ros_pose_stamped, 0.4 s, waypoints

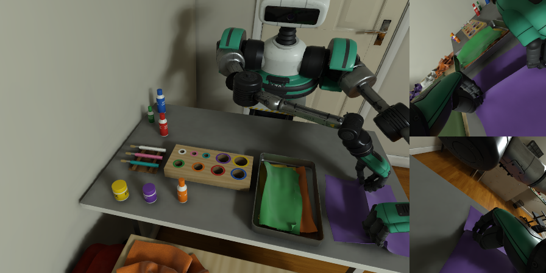R 442 320 35, 1 0 -100, -2 100 0, 0, tips 16 44 122, 22 57 125, 4 55 124, -13 51 121, -28 54 109. L 623 324 35, -1 -1 -100, -2 100 -1, 0, tips 16 -42 123, 21 -55 126, 4 -55 125, -13 -49 122, -28 -51 109. Base. Camera 1112 10 630, -75 -24 -61, -31 95 1
right_pose: {position: {x: 0.4425, y: 0.3198, z: 0.0352}, orientation: {x: -0.011, y: 1.000, z: -0.002, w: 0.004}}
right_gripper: {position: 0.0000}
right_thumb: {thumb_x: 0.0157, thumb_y: 0.0445, thumb_z: 0.1222}
right_index: {index_x: 0.0215, index_y: 0.0574, index_z: 0.1253}
right_middle: {middle_x: 0.0036, middle_y: 0.0548, middle_z: 0.1244}
right_ring: {ring_x: -0.0126, ring_y: 0.0513, ring_z: 0.1214}
right_little: {little_x: -0.0280, little_y: 0.0535, little_z: 0.1095}
left_pose: {position: {x: 0.6234, y: 0.3243, z: 0.0351}, orientation: {x: 0.011, y: -1.000, z: 0.003, w: 0.005}}
left_gripper: {position: 0.0000}
left_thumb: {thumb_x: 0.0160, thumb_y: -0.0422, thumb_z: 0.1231}
left_index: {index_x: 0.0210, index_y: -0.0550, index_z: 0.1258}
left_middle: {middle_x: 0.0044, middle_y: -0.0548, middle_z: 0.1248}
left_ring: {ring_x: -0.0127, ring_y: -0.0492, ring_z: 0.1215}
left_little: {little_x: -0.0280, little_y: -0.0510, little_z: 0.1091}
base: {forward: 0.0000, left: 0.0000, turn_left: 0.000}

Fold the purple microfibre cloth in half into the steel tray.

right_pose: {position: {x: 0.4438, y: 0.3179, z: 0.0558}, orientation: {x: -0.011, y: 1.000, z: -0.002, w: 0.003}}
right_thumb: {thumb_x: 0.0172, thumb_y: 0.0569, thumb_z: 0.1170}
right_index: {index_x: 0.0205, index_y: 0.0463, index_z: 0.1212}
right_middle: {middle_x: 0.0039, middle_y: 0.0517, middle_z: 0.1229}
right_ring: {ring_x: -0.0126, ring_y: 0.0518, ring_z: 0.1213}
right_little: {little_x: -0.0279, little_y: 0.0539, little_z: 0.1095}
left_pose: {position: {x: 0.6236, y: 0.3229, z: 0.0555}, orientation: {x: 0.011, y: -1.000, z: -0.002, w: 0.002}}
left_thumb: {thumb_x: 0.0171, thumb_y: -0.0579, thumb_z: 0.1165}
left_index: {index_x: 0.0202, index_y: -0.0429, index_z: 0.1212}
left_middle: {middle_x: 0.0047, middle_y: -0.0509, middle_z: 0.1230}
left_ring: {ring_x: -0.0127, ring_y: -0.0498, ring_z: 0.1215}
left_little: {little_x: -0.0279, little_y: -0.0513, little_z: 0.1090}
base: {forward: 0.0002, left: 0.0000, turn_left: 0.000}
